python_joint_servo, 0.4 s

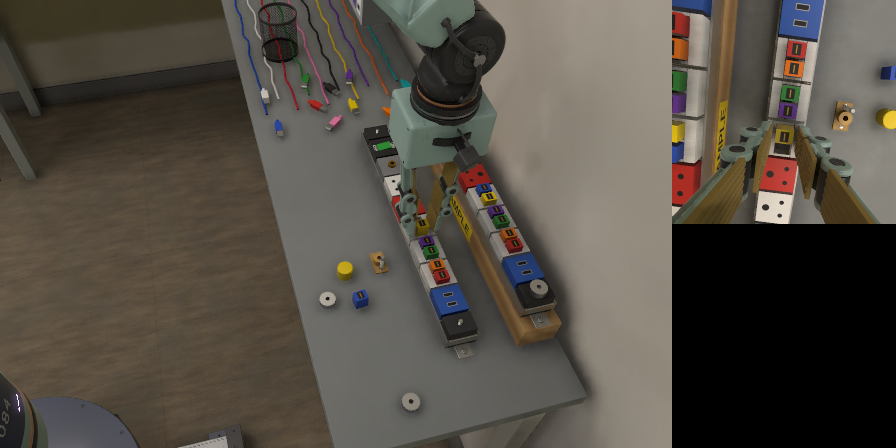R joints -7 40 98 0 41 -83, 826 96 65, 0 0 -100, -100 0 0, 29. Torso joints 27. Base. Camera 532 -459 817, 16 60 -78, 97 -25 1
arm.servo_j([-0.120, 0.704, 1.712, -0.001, 0.722, -1.449])
arm.gripper.move(0.029)
torso.move(0.027)
base.move(0.000, 0.000, 0.000)

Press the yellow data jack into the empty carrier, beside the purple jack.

arm.servo_j([-0.118, 0.688, 1.707, 0.000, 0.742, -1.451])
